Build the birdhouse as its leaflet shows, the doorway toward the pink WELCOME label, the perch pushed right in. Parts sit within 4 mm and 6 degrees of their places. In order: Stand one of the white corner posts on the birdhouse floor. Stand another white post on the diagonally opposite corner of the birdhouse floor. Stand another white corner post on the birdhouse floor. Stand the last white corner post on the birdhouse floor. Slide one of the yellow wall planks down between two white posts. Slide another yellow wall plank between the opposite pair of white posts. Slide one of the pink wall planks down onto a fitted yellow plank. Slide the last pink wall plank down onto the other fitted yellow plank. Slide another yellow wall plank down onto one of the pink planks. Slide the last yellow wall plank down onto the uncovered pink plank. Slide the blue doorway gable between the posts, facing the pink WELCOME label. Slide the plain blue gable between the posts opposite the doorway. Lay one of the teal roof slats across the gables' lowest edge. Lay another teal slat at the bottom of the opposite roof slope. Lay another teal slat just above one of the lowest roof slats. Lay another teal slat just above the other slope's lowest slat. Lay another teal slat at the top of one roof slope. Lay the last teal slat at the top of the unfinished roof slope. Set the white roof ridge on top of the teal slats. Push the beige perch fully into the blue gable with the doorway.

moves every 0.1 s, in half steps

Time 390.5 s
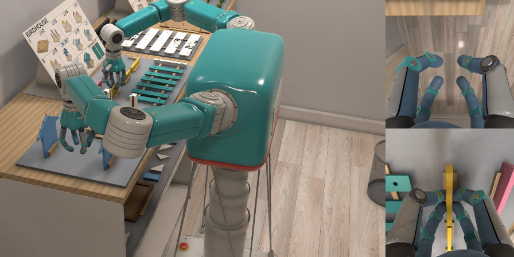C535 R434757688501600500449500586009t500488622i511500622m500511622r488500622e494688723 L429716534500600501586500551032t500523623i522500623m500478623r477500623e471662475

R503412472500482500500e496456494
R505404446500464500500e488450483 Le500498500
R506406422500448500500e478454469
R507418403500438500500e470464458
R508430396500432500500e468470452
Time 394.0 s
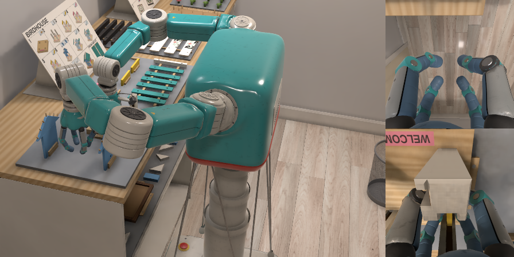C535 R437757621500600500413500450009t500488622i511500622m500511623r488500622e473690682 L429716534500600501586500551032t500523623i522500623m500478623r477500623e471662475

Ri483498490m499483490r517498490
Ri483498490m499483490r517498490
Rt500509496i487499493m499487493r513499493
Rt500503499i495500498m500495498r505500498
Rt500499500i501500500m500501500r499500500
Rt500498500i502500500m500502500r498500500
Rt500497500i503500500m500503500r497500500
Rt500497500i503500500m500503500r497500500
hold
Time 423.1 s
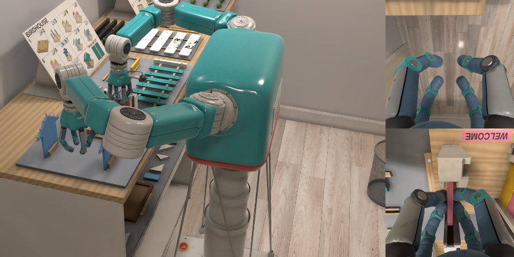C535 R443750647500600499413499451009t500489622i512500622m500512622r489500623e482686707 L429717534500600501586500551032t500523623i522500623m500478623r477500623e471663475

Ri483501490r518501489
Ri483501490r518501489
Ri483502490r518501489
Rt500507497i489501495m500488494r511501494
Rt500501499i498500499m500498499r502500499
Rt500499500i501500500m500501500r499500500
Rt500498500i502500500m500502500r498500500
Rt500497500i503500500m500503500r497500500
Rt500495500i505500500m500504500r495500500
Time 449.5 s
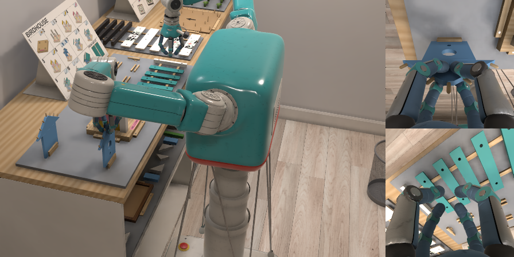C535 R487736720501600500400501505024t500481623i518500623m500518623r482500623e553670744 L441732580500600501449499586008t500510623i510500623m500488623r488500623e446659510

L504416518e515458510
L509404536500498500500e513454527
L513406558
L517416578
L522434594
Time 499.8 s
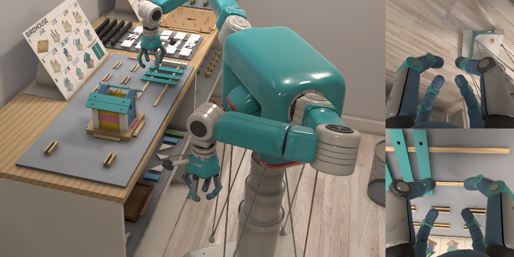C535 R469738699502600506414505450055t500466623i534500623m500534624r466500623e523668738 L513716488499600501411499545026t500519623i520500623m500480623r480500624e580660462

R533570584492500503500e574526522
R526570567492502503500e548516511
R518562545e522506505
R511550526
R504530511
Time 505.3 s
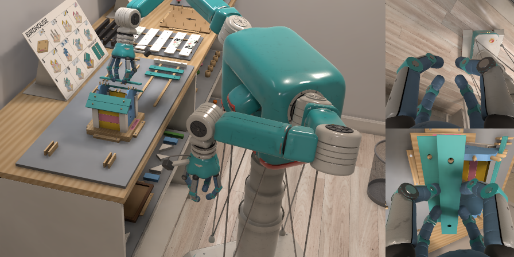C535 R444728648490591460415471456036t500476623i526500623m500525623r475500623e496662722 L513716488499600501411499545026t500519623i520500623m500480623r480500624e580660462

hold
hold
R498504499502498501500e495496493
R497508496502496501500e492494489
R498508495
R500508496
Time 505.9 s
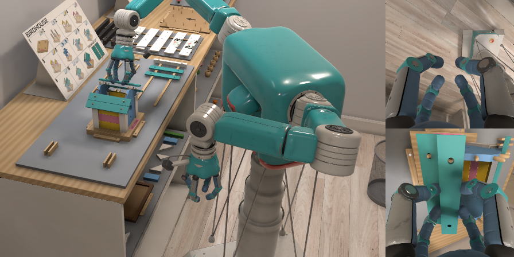C535 R444730647490591461416471454036t500476623i526500623m500525623r475500623e495662721 L513716488499600501411499545026t500519623i520500623m500480623r480500624e580660462

R500508496
R499508493
hold
hold
hold
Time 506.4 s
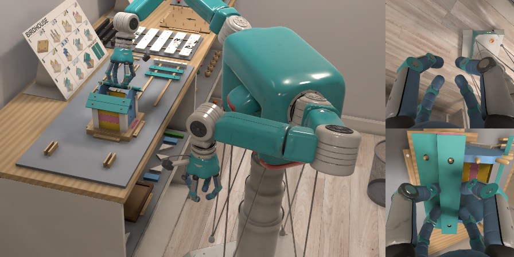C535 R443732646490592461416471454036t500476623i526500623m500525623r475500623e493662720 L513716488499600501411499545026t500519623i520500623m500480623r480500624e580660462

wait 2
Rt500505499i493500498m500492498r507500498
Rt500501500i499500500m500499500r501500500
Rt500499500i501500500m500501500r499500500
Rt500498500i503500500m500502500r497500500
Rt500497499i503500499m500503499r497500499
Ri502500500r498500500
Rr498500500
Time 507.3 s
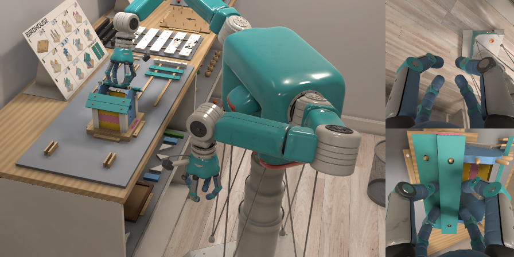C535 R443732646490592461416471454043t500472623i530500623m500528623r471500623e493662720 L513716488499600501411499545026t500519623i520500623m500480623r480500624e580660462

Rt500499500m500501500r499500500
Rt500499500
hold
Rt500499500m500501500
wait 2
R504490506
R504482509
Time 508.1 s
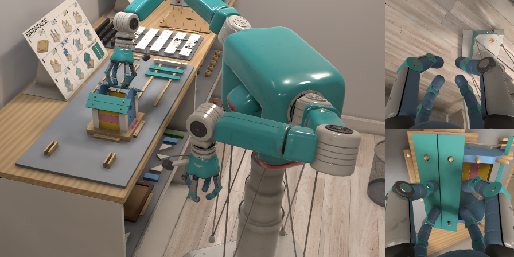C535 R444731646490592461416472454046t500470623i530500623m500530623r470500623e494662720 L513716488499600501411499545026t500519623i520500623m500480623r480500624e580660462

R501478498
R498482486
R497490480
R497496483
R498500486
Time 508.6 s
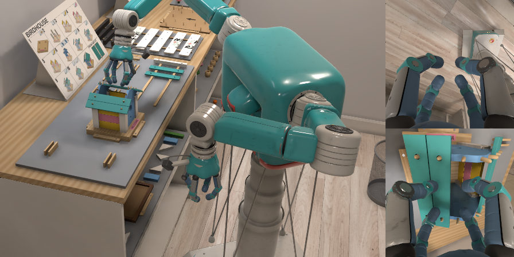C535 R443728644490592461416472454046t500470623i530500623m500530623r470500623e492661719 L513716488499600501411499545026t500519623i520500623m500480623r480500624e580660462

R498506490
hold
hold
Rr499500501
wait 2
Rr498500501
hold
Rt500498500i501500500m500501500r497500501
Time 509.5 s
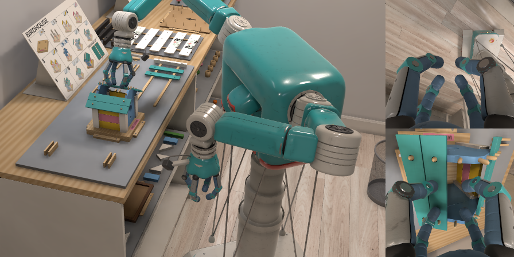C535 R443729642490592461416471454046t500470623i530500623m500530623r471500623e491661718 L513716488499600501411499545026t500519623i520500623m500480623r480500624e580660462

R504492506t500496501i504500501m500504501r494500501
R506480514i504500500r493500500
R512472533503500499500i503500500m500503500r497500500
R521470556505500498500t500499500
R532480579508500497500r501500500
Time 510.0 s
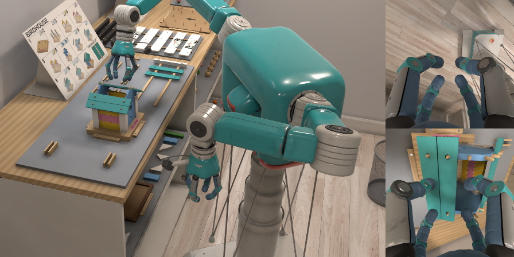C535 R445725649491592463415473454054t500467623i534500623m500534623r465500623e497661722 L513716488499600501411499545026t500519623i520500623m500480623r480500624e580660462

R541494597513500497500
R547508607515500497500
R547518607516500495500
R547524607516500495500
R547528607516500495500
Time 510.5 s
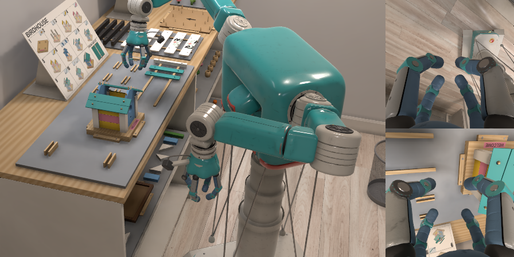C535 R457728677494597475415482451054t500466623i534500623m500534623r466500623e516666735 L513716488499600501411499545026t500519623i520500623m500480623r480500624e580660462

R546532604516500495500
R545536601516500495500
R543540600515502497500e564524519
R543544600515502497500
R543548596515500497500
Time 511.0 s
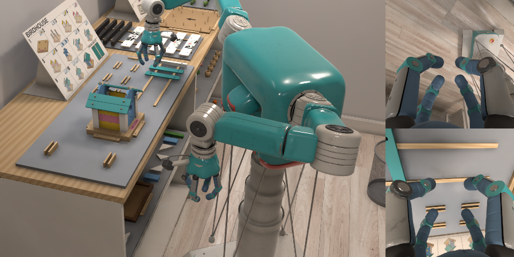C535 R468737702497599487414491450054t500466623i534500623m500534623r466500623e534671741 L513716488499600501411499545026t500519623i520500623m500480623r480500624e580660462

R542554593516500495500
R537554582513500496500
R529556566511500496500
R520550544507500499500
R511540523504500500500
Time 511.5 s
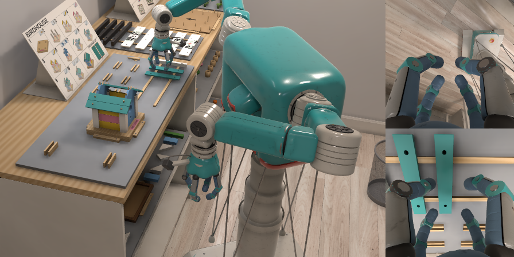C535 R478752724501600499414500449054t500466623i534500623m500534623r466500623e542671742 L513716488499600501411499545026t500519623i520500623m500480623r480500624e580660462

R504524509
hold
R500500500
R500498500
Rt500501500i499500500r502500500
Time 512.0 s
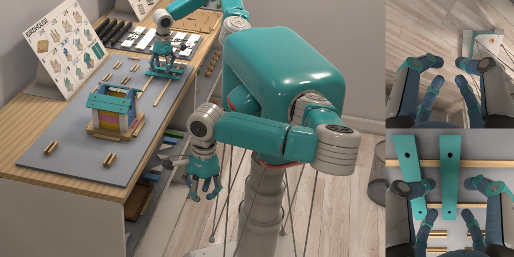C535 R478757726501600500414501449054t500466623i534500623m500534623r466500623e540671742 L513716488499600501411499545026t500519623i520500623m500480623r480500624e580660462

R502506501502502501500t500503499i496500499m500497499r505500499e497506501
R503520499t500507498i490500498m500491498r510500497e491506500
R501530498500502500500t500503499i497500499m500497499r504500499e480498499
R500534500t500498501i502500501m500501501r498500501e471492496
R500524500e479486496
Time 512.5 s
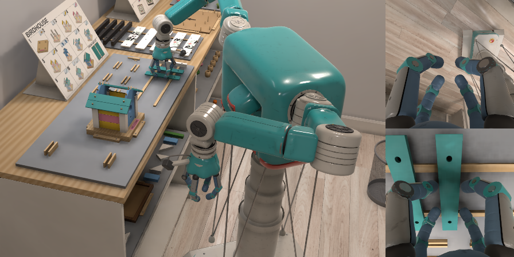C535 R478764726501600500413501451048t500469623i530500623m500531622r471500623e537671742 L513716488499600501411499545026t500519623i520500623m500480623r480500624e580660462

Rr496500501
hold
R500498500
hold
hold
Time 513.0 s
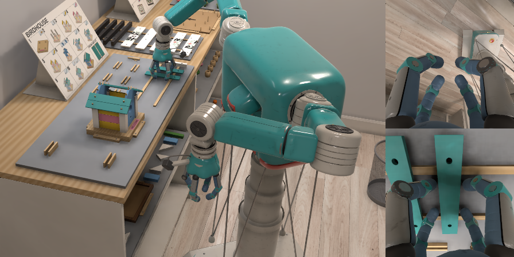C535 R478764725501600500413501451051t500468623i532500623m500532623r468500623e535670741 L513716488499600501411499545026t500519623i520500623m500480623r480500624e580660462

hold
Rt500506500i495500500m500495500r505500500
hold
Rt500506500i494500500m500495500r505500500
Rt500506500i494500500m500495500r505500500
Rt500501500i499500500m500495500r505500500
Rt500502499i497500499m500498499r503500499
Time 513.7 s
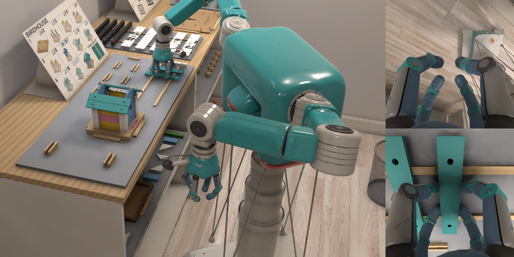C535 R479764725501600500413501451040t500474624i527500624m500527624r473500624e535670741 L513716488499600501411499545026t500519623i520500623m500480623r480500624e580660462

Rt500506497i491500496m500492497r508500497
Rt500511496i485500494m500487495r513500495
R502494501t500512496i483500494m500485494r515500494
R500480500t500511496i485500494
R499462497
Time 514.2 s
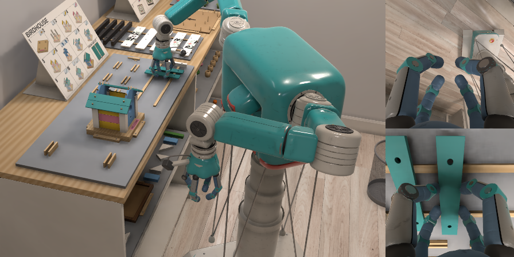C535 R478763725501600500413501451036t500476623i525500623m500525623r475500623e536670741 L513716488499600501411499545026t500519623i520500623m500480623r480500624e580660462

R496440487502500501500
R489422472504500500500
R480414447505500498500
R473414426508500497500
R467420411509500496500
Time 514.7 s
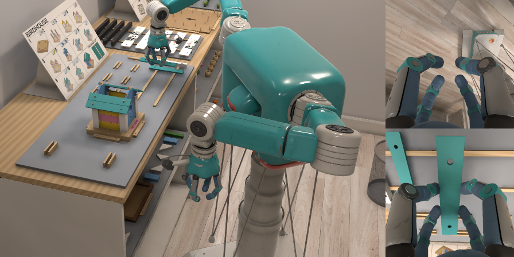C535 R473741713502600506413504451036t500476623i525500623m500525622r475500623e536669741 L513716488499600501411499545026t500519623i520500623m500480623r480500624e580660462

R463430405511500496500
R461438400511500496500
R460446397511500496500
R460450394511500496500
R460454390511498496500e389472432
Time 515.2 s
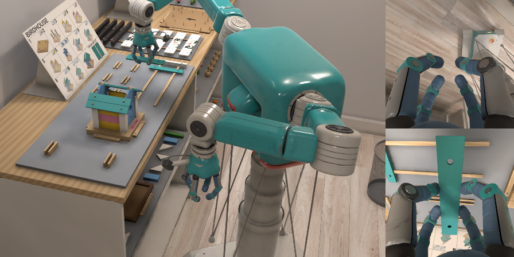C535 R462727685505599516414512451036t500476623i525500623m500525622r475500623e510665732 L513716488499600501411499545026t500519623i520500623m500480623r480500624e580660462

R458458389511500496500
R458462389513500497500
R458468389513500497500
R458470389513500497500
R459476387513498497500e428482381
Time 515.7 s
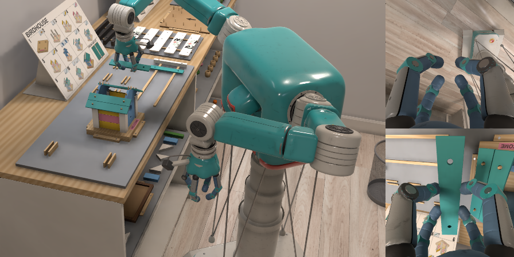C535 R451718656508596527414521453036t500476623i525500623m500525622r475500623e484658707 L513716488499600501411499545026t500519623i520500623m500480623r480500624e580660462

R458482384513498497500e436488369
R457488386513500497500e449498366
R457498391513500497500
R462514407510500498500
R471528429508498497500
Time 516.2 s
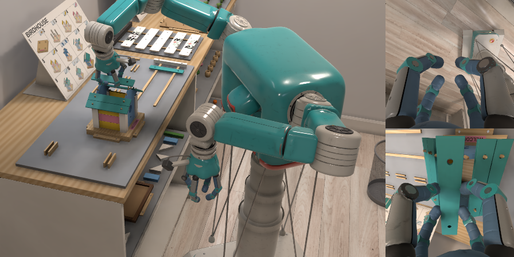C535 R439719628512592538415529455036t500476623i525500623m500525622r475500623e471659672 L513716488499600501411499545026t500519623i520500623m500480623r480500624e580660462

R483534462
R495530488502500501500
R501516503
hold
hold
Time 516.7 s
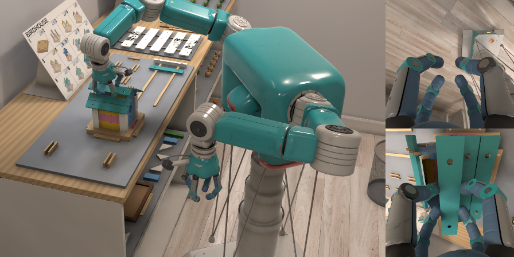C535 R438725625512591539415530456036t500476623i525500623m500525622r475500623e469663665 L513716488499600501411499545026t500519623i520500623m500480623r480500624e580660462

hold
hold
hold
R504496502
hold
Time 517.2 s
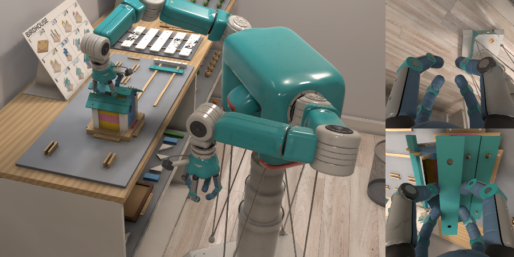C535 R438724625511591539415530456036t500476623i525500623m500525622r475500623e469663665 L513716488499600501411499545026t500519623i520500623m500480623r480500624e580660462

hold
R502498501
R503502504503500499500
R504508506504500497500
R503510508
R503508508
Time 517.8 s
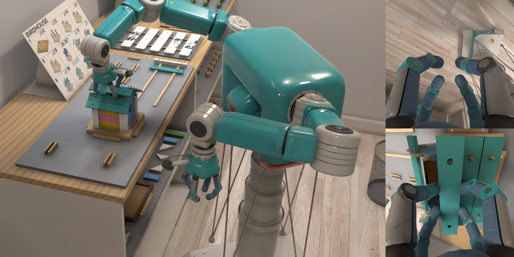C535 R438726626513591541416531456036t500476623i525500623m500525622r475500623e468664665 L513716488499600501411499545026t500519623i520500623m500480623r480500624e580660462

R504506506
R504506506i486499495m501487495r514499495
hold
R503500504
hold
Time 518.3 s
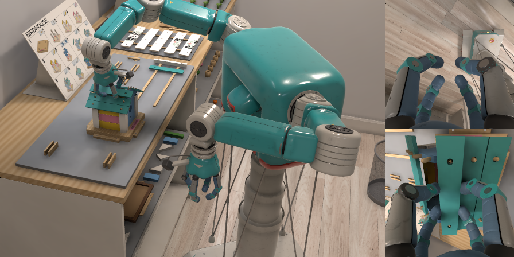C535 R439728627513591540416531456036t500476623i525500623m500525622r475500623e468665667 L513716488499600501411499545026t500519623i520500623m500480623r480500624e580660462

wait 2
Rt500507497i491499497m501491497r509499497
Rt500502499i498500499m500498499r502500499
Rt500499500i501500500m500501500r499500500
Rt500498500i502500500m500502500r498500500
Rt500497500i503500500m500503500r497500500
Ri503500500m500503500
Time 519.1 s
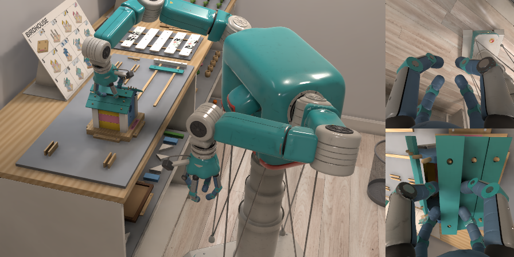C535 R439728627513591540416531456040t500473623i527500623m500527622r472500623e468665667 L513716488499600501411499545026t500519623i520500623m500480623r480500624e580660462

Rt500498500i503500500m500503500
hold
Rm500503501
hold
Ri502500501
Ri500500501
Ri499500500
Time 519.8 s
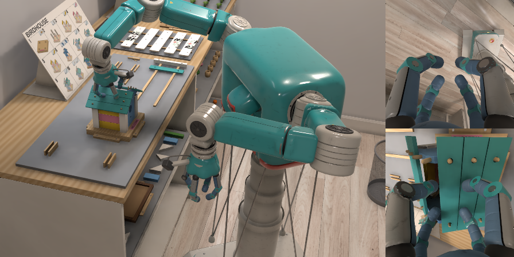C535 R439728627513591540416531456046t500470623i530500623m500530623r471500623e468665667 L513716488499600501411499545026t500519623i520500623m500480623r480500624e580660462

R500496500
R500488496m500501500
R500480496
R503478504m500499500
R505482516r499500500
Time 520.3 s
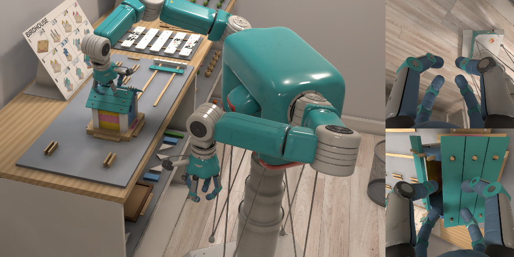C535 R439725627513591541416531456047t500470623i530500623m500531623r471500623e469664666 L513716488499600501411499545026t500519623i520500623m500480623r480500624e580660462

R507490522i501500500e505486521
R506496519t500499500
R504502513
R504508509
hold
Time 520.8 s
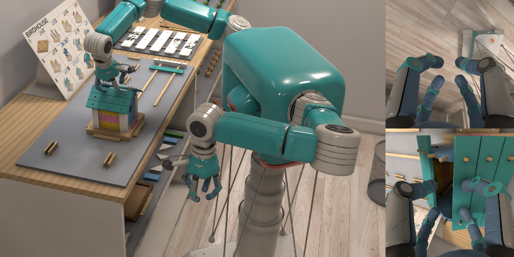C535 R440725631512591540416531456047t500470623i530500623m500529623r470500623e469662670 L513716488499600501411499545026t500519623i520500623m500480623r480500624e580660462

hold
hold
R502484496t500498500i502500500m500504501r497500500
R502470496498500499500t500497500i503500500m500506501
R511460519495500502500m500504500r497500500
R523460552492500503500
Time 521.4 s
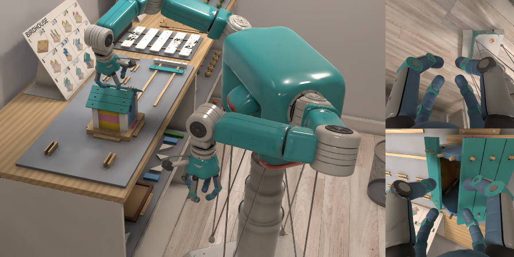C535 R441720633512592538416530455054t500467623i533500623m500534623r467500623e470660673 L513716488500600501411499545026t500519623i520500623m500480623r480500624e580660462

R537474586489500504500
R544494608489500504500
R545510615487500503500e554496628
R545518615487500503500
R546522613487500503500
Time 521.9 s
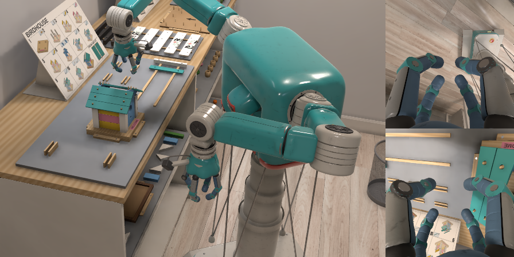C535 R452721662509596528415521452054t500467623i533500623m500534623r466500623e482658705 L513716488500600501411499545026t500519623i520500623m500480623r480500624e580660462

R545526615489500504500
R543528614489500504500
R544530612489502504500
R544532612487502503500
R544534612487500503500
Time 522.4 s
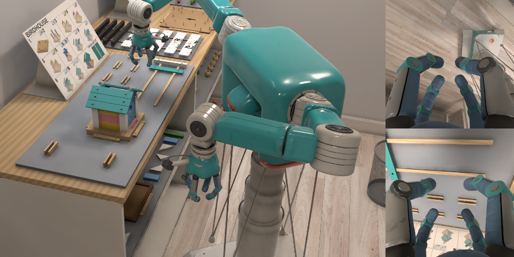C535 R464729692505598517414513451054t500467623i533500623m500534623r466500623e508664731 L513716488499600501411499545026t500519623i520500623m500480623r480500624e580660462

R542538611490500502500
R542540611490500502500
R541542608489500504500e604522528
R541546608489500504500e597522520
R540550606489500504500
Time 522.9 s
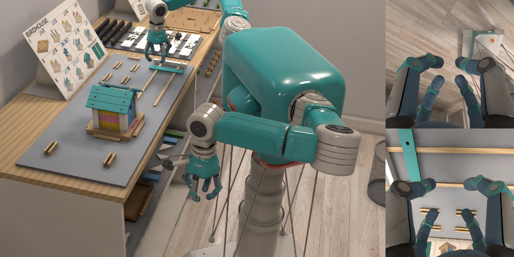C535 R475741721503600507414506450054t500467623i533500623m500534623r466500623e537670741 L513716488499600501411499545026t500519623i520500623m500480623r480500624e580660462

R540552603491500504500
R533552586492500503500
R526552569495500502500
R516544544497500501500e508508502
R511534523
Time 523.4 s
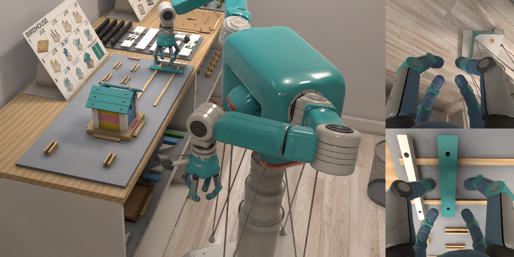C535 R482754738501600501413501450054t500467623i533500623m500534623r466500623e547672742 L513716488499600501411499545026t500519623i520500623m500480623r480500624e580660462

R504518509499500502500
hold
hold
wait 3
R498498499
hold
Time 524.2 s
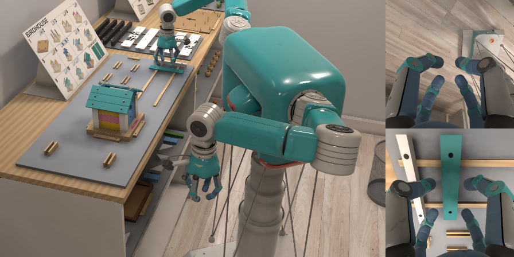C535 R482757739500600500414501450054t500467623i533500623m500534623r466500623e547672742 L513716488499600501411499545026t500519623i520500623m500480623r480500624e580660462

hold
hold
R501512498t500503499i497500499m500497499r503500499
R501526498t500507498i492500498m500491498r509500498
R501534498t500502500i498500500m500498500r503500500e472488497
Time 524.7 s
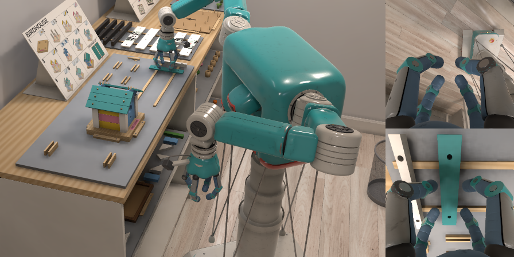C535 R482761739500600500414501450045t500471622i529500622m500530622r471500622e545672742 L513716488499600501411499545026t500519623i520500623m500480623r480500624e580660462

R503530499t500498501i501500501m500501501r499500501
R502518501r496500501
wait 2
Ri501500500
hold
Rt500502500i499500500m500498500r502500500
Rt500506500i495500500m500495500r505500500
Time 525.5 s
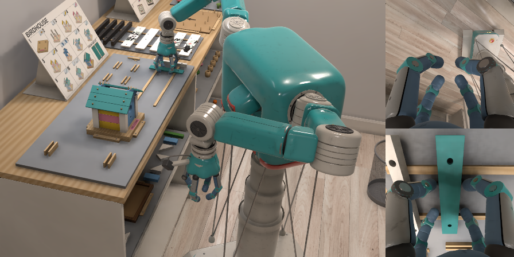C535 R482764739500600501413501450051t500468623i532500623m500532623r468500623e542670742 L513716488499600501411499545026t500519623i520500623m500480623r480500624e580660462

Rm500495500
Rt500506500i495500500m500495500r505500500
Rt500506500i495500500m500495500r505500500
Rt500501500i499500500m500497500r505500500
Rt500504498i495500498m500495498r505500498
Rt500508497i489500496m500489496r510500496
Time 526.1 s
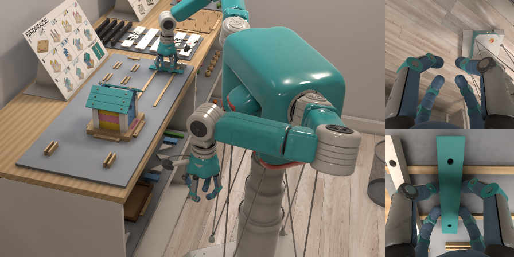C535 R482764739500600501413501450039t500474623i527500623m500526623r474500623e542670742 L513716488499600501411499545026t500519623i520500623m500480623r480500624e580660462

Rt500512495i484500494m500484493r515500494
R501486498
R499470497
R494452486497502501500m500486495
R488440467496500500500
